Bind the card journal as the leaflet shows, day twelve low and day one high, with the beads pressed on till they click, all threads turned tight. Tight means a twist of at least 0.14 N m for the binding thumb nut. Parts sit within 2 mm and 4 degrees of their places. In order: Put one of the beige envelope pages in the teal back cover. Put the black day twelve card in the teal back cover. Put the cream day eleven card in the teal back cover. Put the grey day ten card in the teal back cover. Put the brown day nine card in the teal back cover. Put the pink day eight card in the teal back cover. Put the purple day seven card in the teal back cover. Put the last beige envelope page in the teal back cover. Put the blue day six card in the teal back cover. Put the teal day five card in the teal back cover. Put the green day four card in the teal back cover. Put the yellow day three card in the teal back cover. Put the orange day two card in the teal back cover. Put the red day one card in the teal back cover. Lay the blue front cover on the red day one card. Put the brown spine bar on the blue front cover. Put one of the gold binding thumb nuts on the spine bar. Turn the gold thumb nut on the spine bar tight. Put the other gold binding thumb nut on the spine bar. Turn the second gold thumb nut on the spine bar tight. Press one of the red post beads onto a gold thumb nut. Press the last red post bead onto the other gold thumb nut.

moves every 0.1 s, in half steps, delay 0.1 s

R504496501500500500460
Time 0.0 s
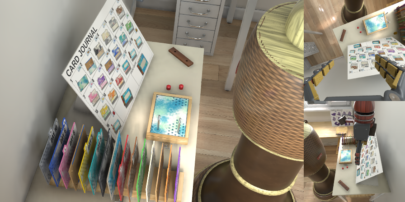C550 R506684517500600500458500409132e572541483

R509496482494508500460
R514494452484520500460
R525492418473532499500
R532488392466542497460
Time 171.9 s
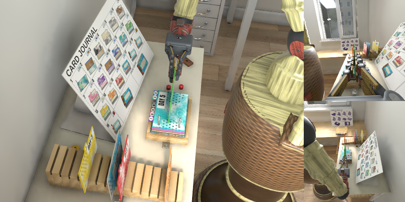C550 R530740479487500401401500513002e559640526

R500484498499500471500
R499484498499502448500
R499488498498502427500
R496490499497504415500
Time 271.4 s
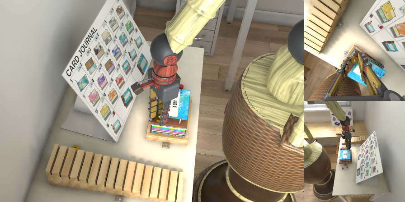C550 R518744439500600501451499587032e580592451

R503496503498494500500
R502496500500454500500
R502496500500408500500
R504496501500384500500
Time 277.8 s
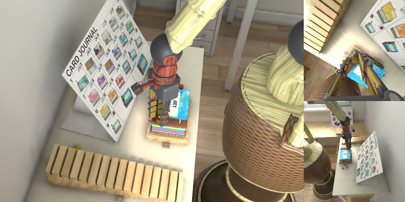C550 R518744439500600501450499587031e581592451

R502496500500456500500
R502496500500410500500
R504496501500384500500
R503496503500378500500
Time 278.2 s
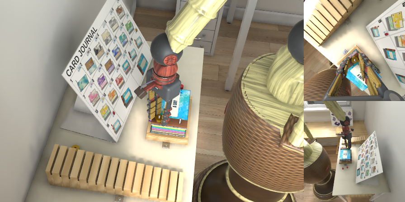C550 R518744439500600501419499559031e581592451

R503498503500376498500
R501498502500378498500
R501498502500378498500
R501496502500378500500
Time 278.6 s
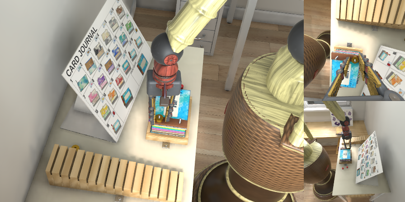C550 R518744439500600501403500475031e580592451

R504496501500378500500
R502496500500378498500
R502496500500378498500
R500496502500378498500
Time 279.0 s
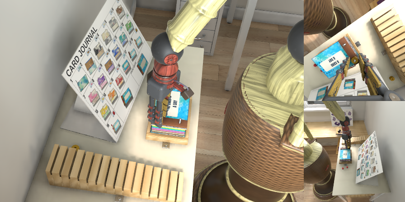C550 R518744439500600501459501409031e580592451

R501498502500378500500
R502498500500378500500
R504498501500378500500
R502496500500378498500
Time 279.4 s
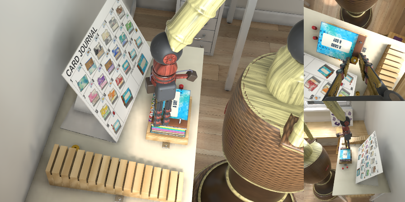C550 R518744440500600501544501410031e580591451

R502496500500378498500
R500496500500376500500
R502498499500376500500
R504498499500378500500
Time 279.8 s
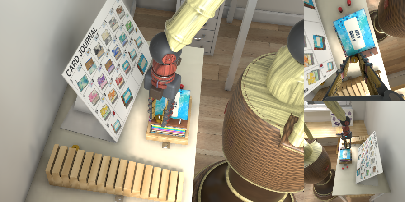C550 R518744439500600500597500478031e580591451

R504498499500378500500
R502496500500384500468
R502496500502422500500
hold
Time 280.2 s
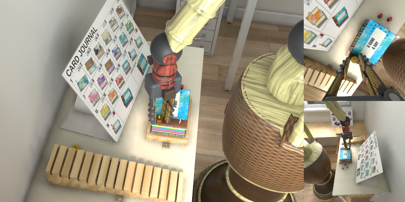C550 R518744439500600501582500558031e579591451

R502496500500494500500
hold
hold
hold
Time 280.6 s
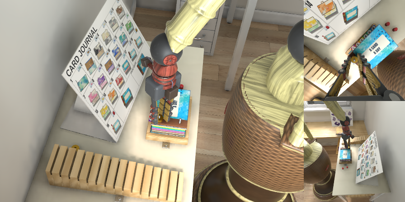C550 R518744439500600501578499563023e579591451

hold
R500496500500506502500
R500496500500546502500
R500496502500590502500
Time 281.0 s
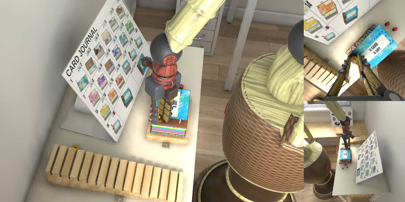C550 R518744439500600501581499559022e579591451

R501496502500616502500
R501496502500622502500
R503496503500622502500
R503496503500622502500
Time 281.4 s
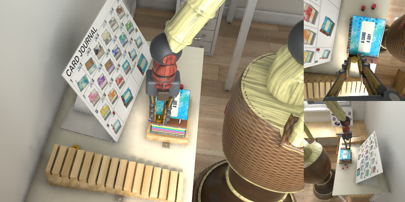C550 R518744439500600501598500481022e579591451

R504496501500622502500
R504496501500622502500
R506496501500622502500
R506496501500622502500
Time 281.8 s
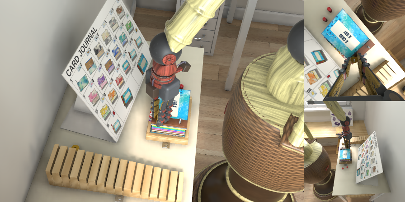C550 R518744439500600501548501412021e580591451

R506498501500622502500
R506498501500622500500
R506498501500622500500
R506498500500622500500
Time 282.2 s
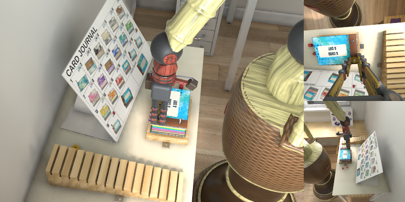C550 R518744440500600501462500407021e580591451

R506498500500622500500
R506498500500622502500
R506498500500622502500
R507496498500622500500
